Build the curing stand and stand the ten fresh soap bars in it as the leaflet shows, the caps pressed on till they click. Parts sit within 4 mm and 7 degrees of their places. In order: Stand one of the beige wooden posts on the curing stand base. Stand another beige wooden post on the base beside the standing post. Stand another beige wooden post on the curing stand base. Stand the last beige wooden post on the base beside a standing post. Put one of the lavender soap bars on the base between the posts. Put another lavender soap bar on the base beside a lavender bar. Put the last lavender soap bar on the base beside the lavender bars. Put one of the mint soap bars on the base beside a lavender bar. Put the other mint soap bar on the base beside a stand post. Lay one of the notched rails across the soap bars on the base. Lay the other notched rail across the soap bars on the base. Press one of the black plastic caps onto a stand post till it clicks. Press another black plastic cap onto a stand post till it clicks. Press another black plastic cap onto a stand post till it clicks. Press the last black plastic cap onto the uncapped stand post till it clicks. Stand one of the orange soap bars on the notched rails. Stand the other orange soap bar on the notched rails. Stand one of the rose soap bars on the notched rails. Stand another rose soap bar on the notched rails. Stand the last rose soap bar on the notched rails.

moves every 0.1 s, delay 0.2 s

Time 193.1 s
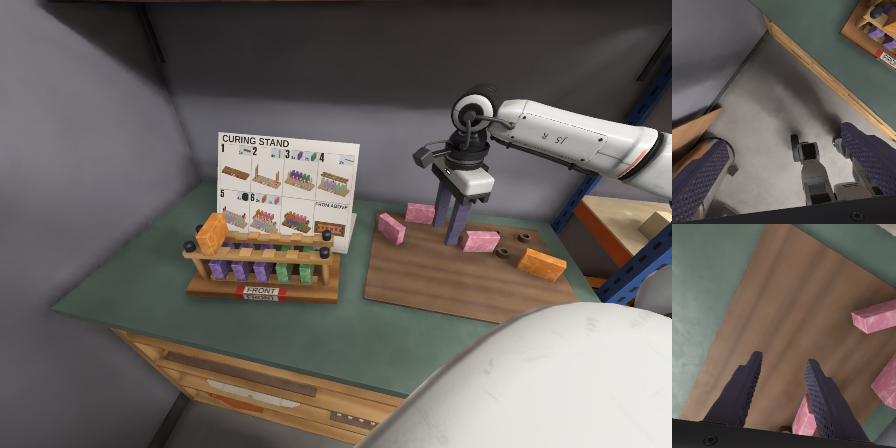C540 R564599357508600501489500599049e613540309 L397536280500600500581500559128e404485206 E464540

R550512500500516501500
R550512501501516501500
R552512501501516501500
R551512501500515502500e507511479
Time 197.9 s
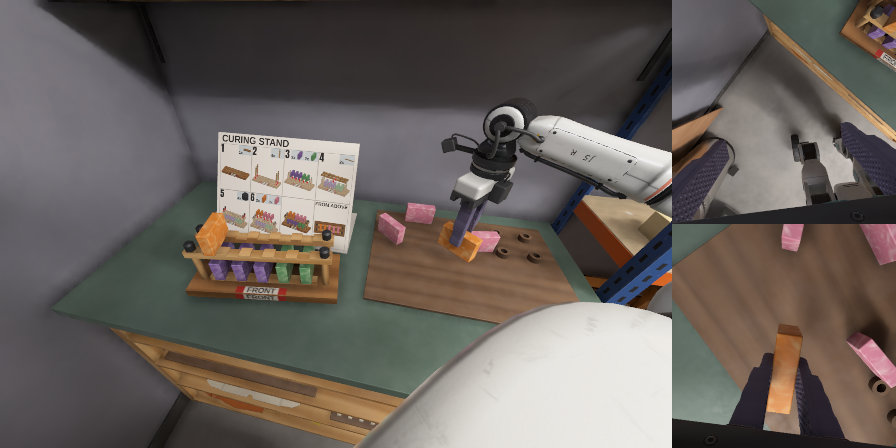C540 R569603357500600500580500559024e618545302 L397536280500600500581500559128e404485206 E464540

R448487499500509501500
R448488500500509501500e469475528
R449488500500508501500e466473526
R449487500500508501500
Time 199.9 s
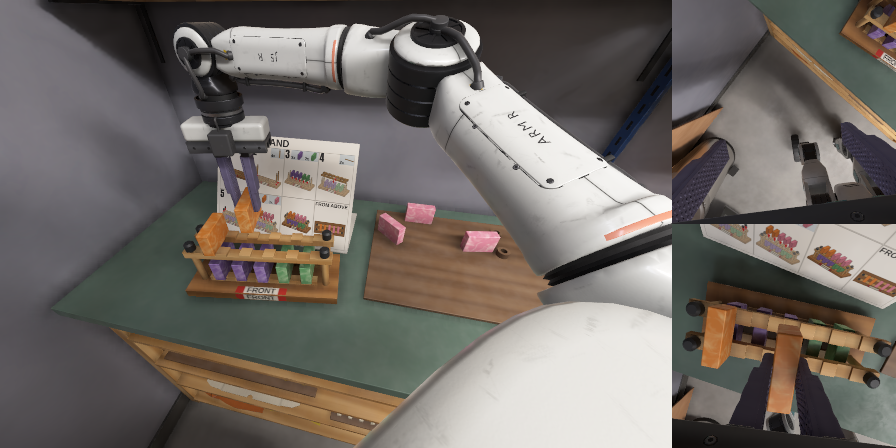C540 R453580355500600499600500500024e523516328 L397536280500600500581500559128e404485206 E464540

R496522502501501501500
R499516501
R500508500
hold
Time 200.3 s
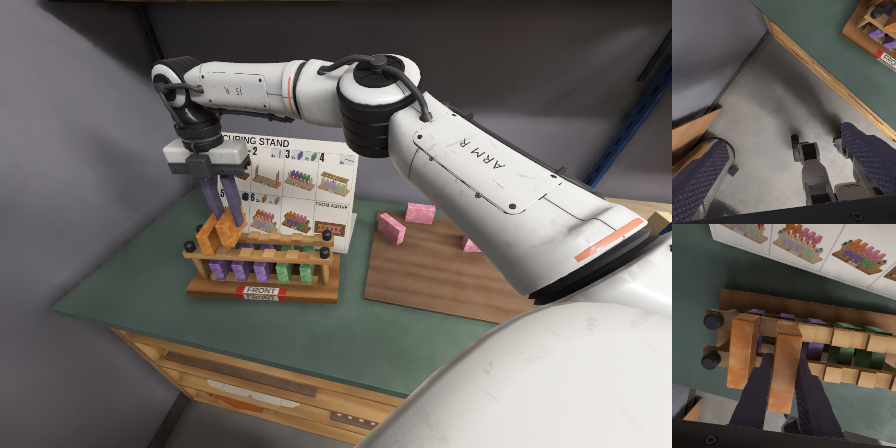C540 R444590355500600500600500495024e513522324 L397536280500600500581500559128e404485206 E464540

hold
hold
hold
hold
R501504501
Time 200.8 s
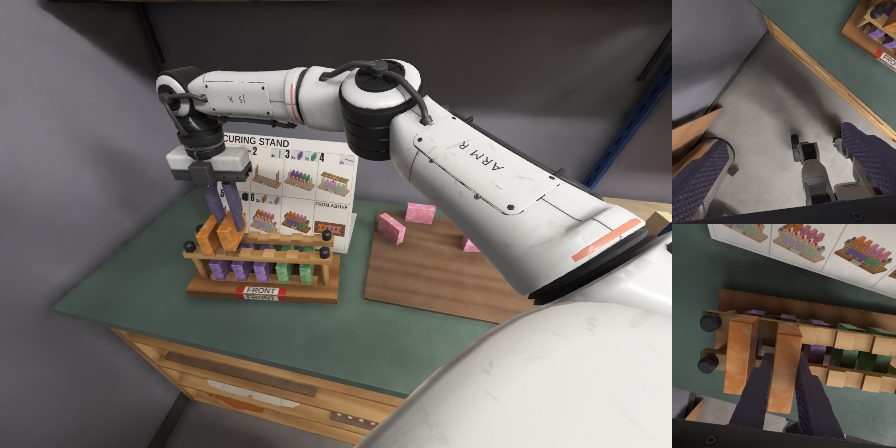C540 R444592355500600500600500495024e513523325 L397536280500600500581500559128e404485206 E464540

R502508501
R501509500
R500508500
R500507499
R500505499
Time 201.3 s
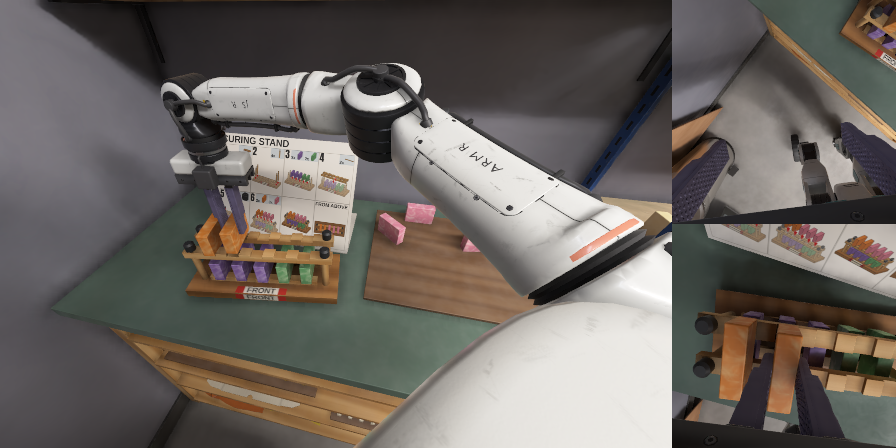C540 R445595355500600500600500495024e514524326 L397536280500600500581500559128e404485206 E464540

R500503500
hold
R500500500
hold
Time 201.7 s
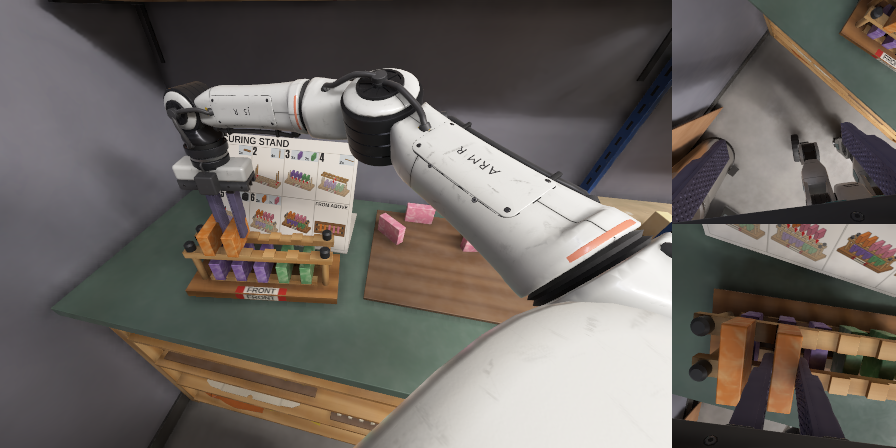C540 R445597355500600500600500495024e514525326 L397536280500600500581500559128e404485206 E464540

R500500500500500500515
hold
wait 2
R500498500
R500488500
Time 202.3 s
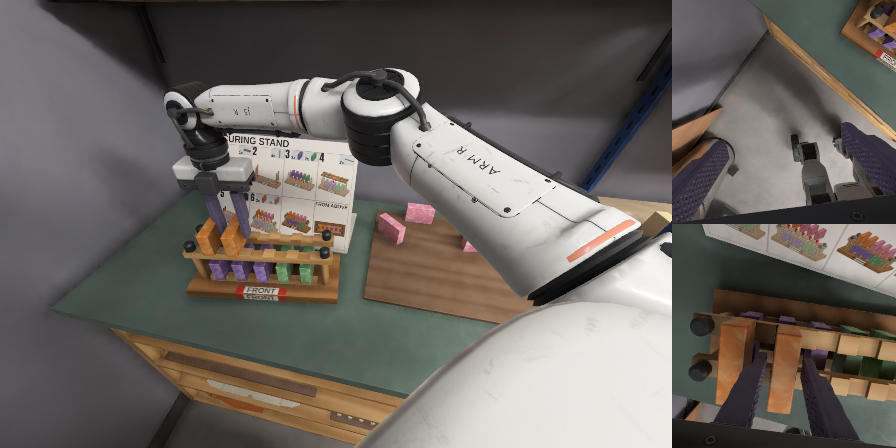C540 R445597355500600500600500495039e514525326 L397536280500600500581500559128e404485206 E464540

R501475500
R505462501
R511456504500498499510
R525465510501495499500
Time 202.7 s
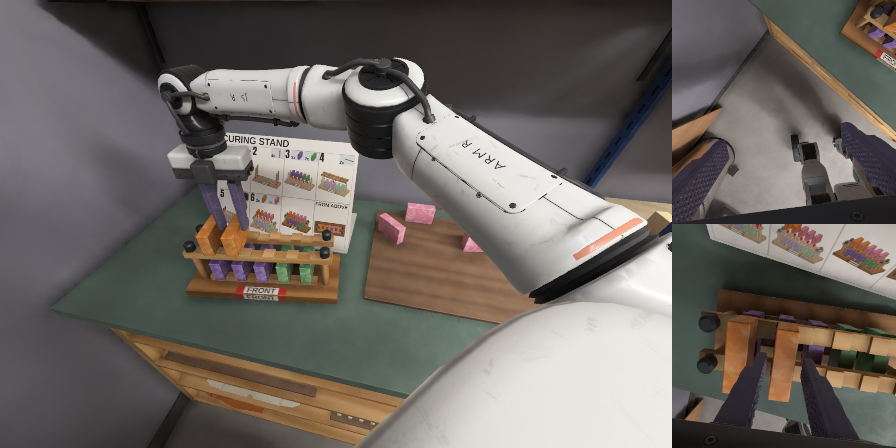C540 R445590355500600500600500495039e514523325 L397536280500600500581500559128e404485206 E464540

R540480515501492500500
R548496519501491500500
R549508519502491500500
R548516518502491500500
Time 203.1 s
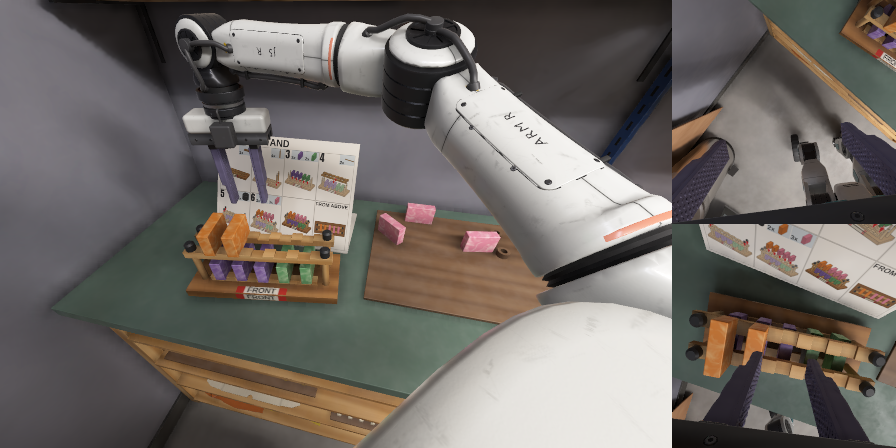C540 R458577361500600502600500504049e524515328 L397536280500600500581500559128e404485206 E464540

R547520518502491500500e546505509
R547522518501491500500e543507506
R546522517501491500500
R546522518502491500500
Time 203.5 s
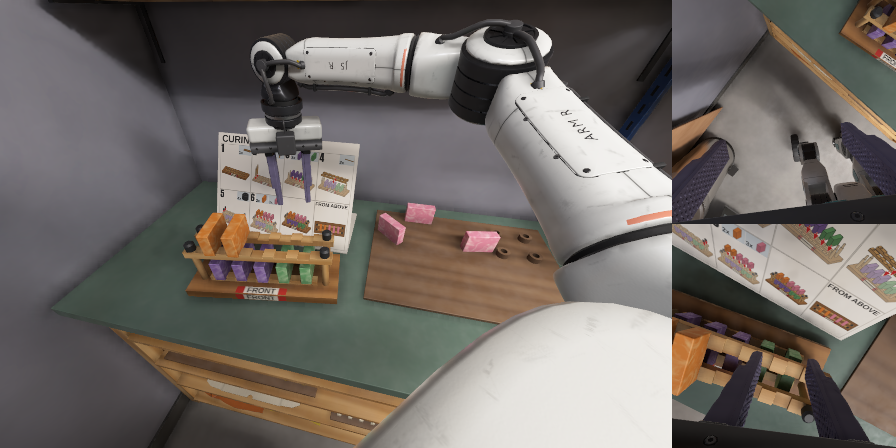C540 R480584369499600505598500518049e546516334 L397536280500600500581500559128e404485206 E464540

R546522518502491500500
R546522517501491500500
R546522517501491500500
R545522518502491501500
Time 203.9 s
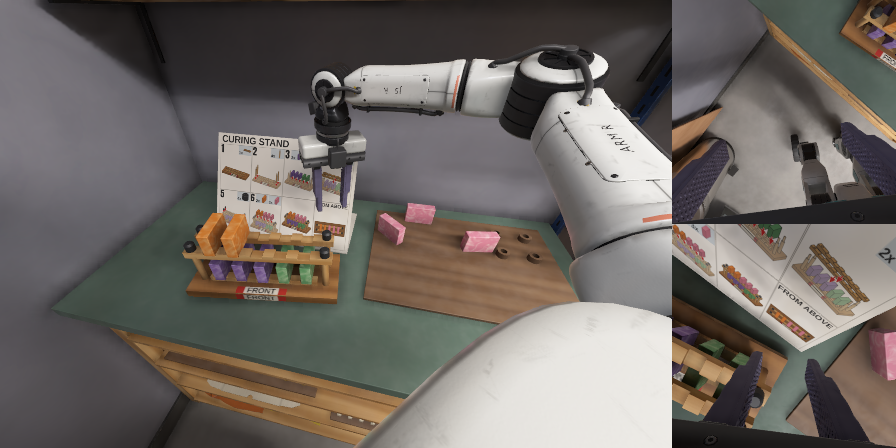C540 R500594377497600508595500531049e565521335 L397536280500600500581500559128e404485206 E464540

R545522518502491501500
R546522517502491500500e528511491
R545522518502492500500e525509490
R540520516502493501500
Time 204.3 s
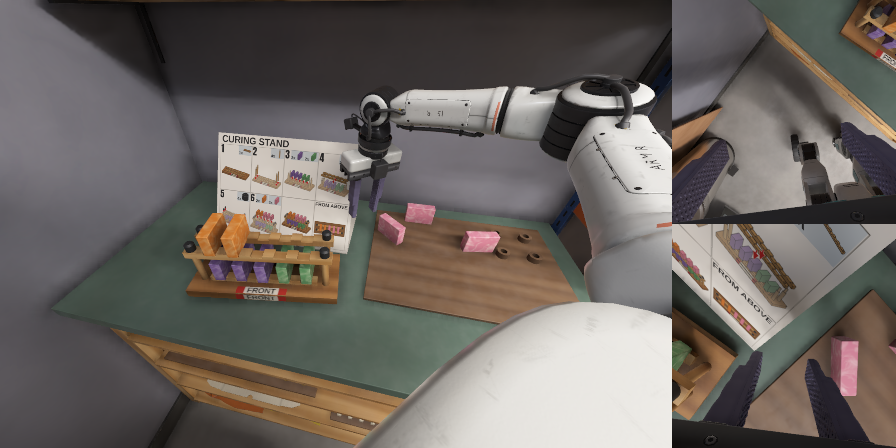C540 R520604385495599509589500545049e580528332 L397536280500600500581500559128e404485206 E464540

R535517513501493501500
R527513510501495500500
R518509507501497500500
R510504504501498500500
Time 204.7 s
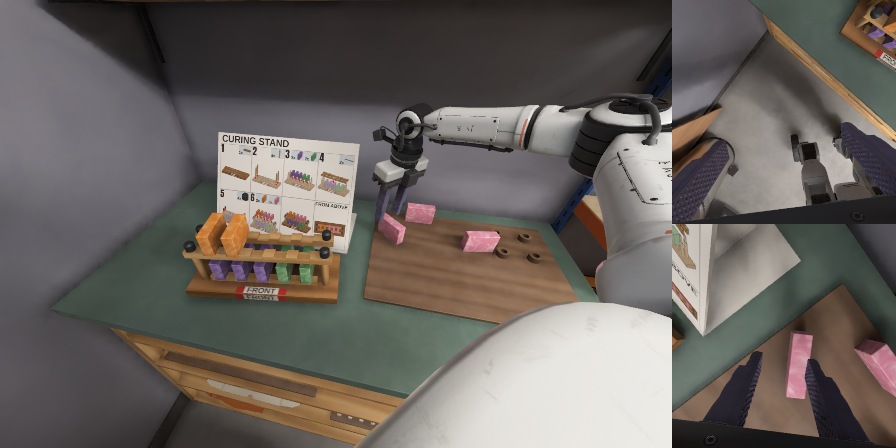C540 R537612392492599511584500555049e590532328 L397536280500600500581500559128e404485206 E464540

hold
R500500500
hold
R499501500
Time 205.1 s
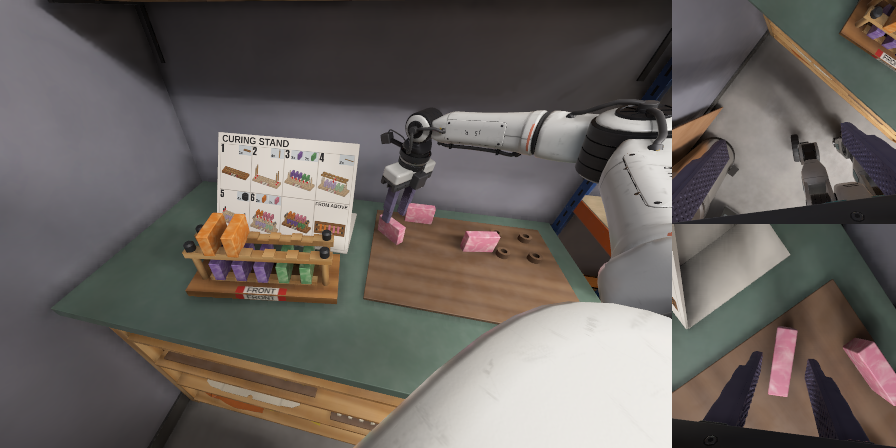C540 R541614393492599512582500557049e592534327 L397536280500600500581500559128e404485206 E464540

R499506500
R499512500500501500500
R499518500
R500521500
R500517500
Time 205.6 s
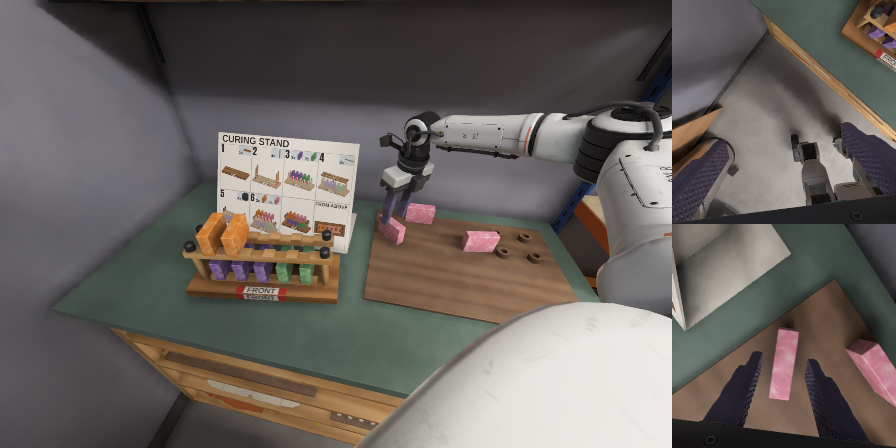C540 R541617393492599512583500556049e592534327 L397536280500600500581500559128e404485206 E464540

R500511500
R500505500
hold
hold
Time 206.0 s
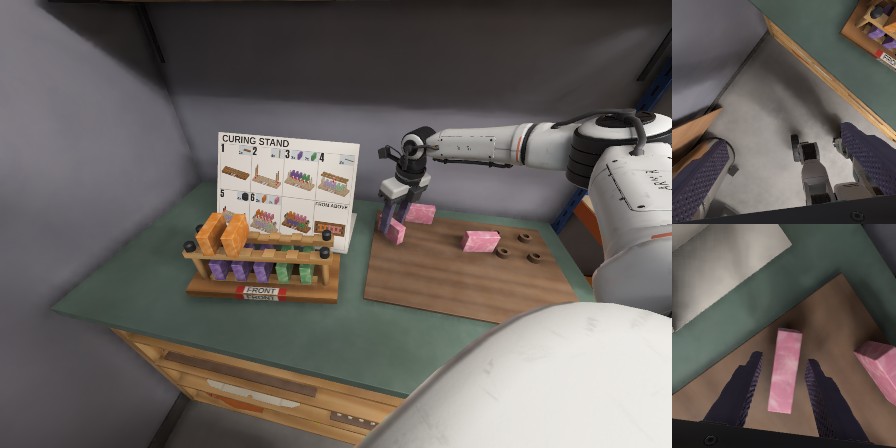C540 R541624393492599512583500556049e590536328 L397536280500600500581500559128e404485206 E464540

R500500500500500500460
R500500500500500500460
R500500500500500500460
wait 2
R500500500500500500470
hold
